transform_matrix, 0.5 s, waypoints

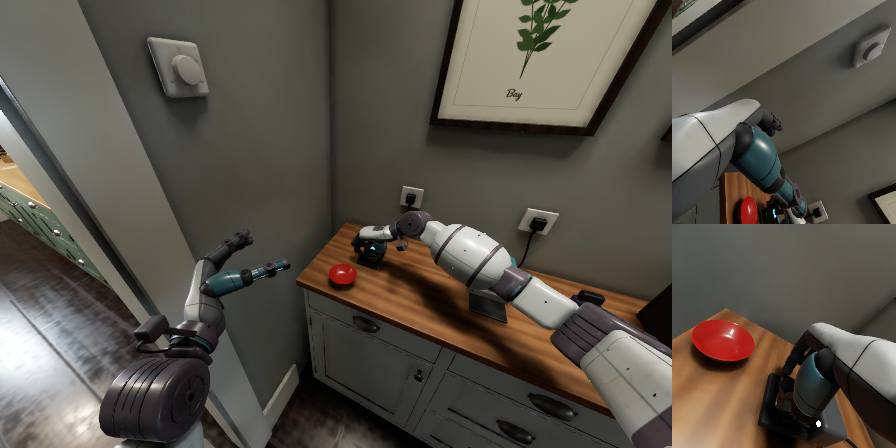R 794 -334 34, 16 16 -98, 76 61 22, 0, tips 23 42 133, 27 71 136, 9 55 79. L 585 10 311, 49 -87 8, -87 -49 4, 119, tips 21 13 152, 30 -130 154, 6 -130 154. Camera 194 -27 606, 80 -26 -54, -31 -95 0
right matrix: -0.630 0.760 0.157 0.794 0.776 0.611 0.156 -0.334 0.023 0.220 -0.975 0.034; gripper: 0.000; thumb: 0.023 0.042 0.133; index: 0.027 0.071 0.136; middle: 0.009 0.055 0.079
left matrix: -0.008 -0.871 0.491 0.585 0.087 -0.490 -0.868 0.010 0.996 0.036 0.079 0.311; gripper: 0.119; thumb: 0.021 0.013 0.152; index: 0.030 -0.130 0.154; middle: 0.006 -0.130 0.154

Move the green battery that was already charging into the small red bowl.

right matrix: -0.636 0.768 0.079 0.797 0.772 0.631 0.076 -0.339 0.009 0.110 -0.994 0.032; gripper: 0.013; thumb: 0.024 0.032 0.133; index: 0.026 0.082 0.135; middle: 0.009 0.054 0.085
left matrix: -0.008 -0.871 0.491 0.585 0.087 -0.489 -0.868 0.009 0.996 0.036 0.080 0.311
